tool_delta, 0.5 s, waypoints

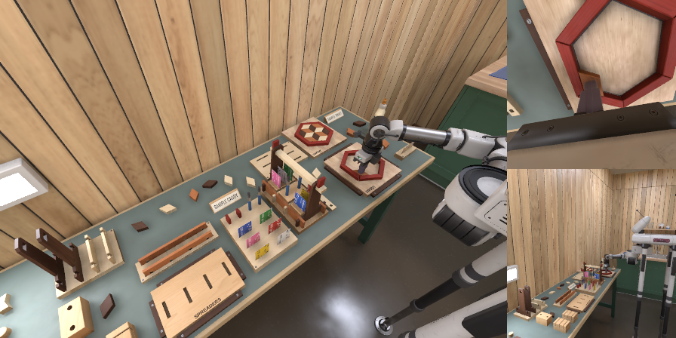R 427 761 706, 0 100 1, 82 -1 57, 0. Base. Camera 809, -3 72 69, 100 4 0

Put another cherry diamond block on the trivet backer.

R499536473501499501543 B500500500
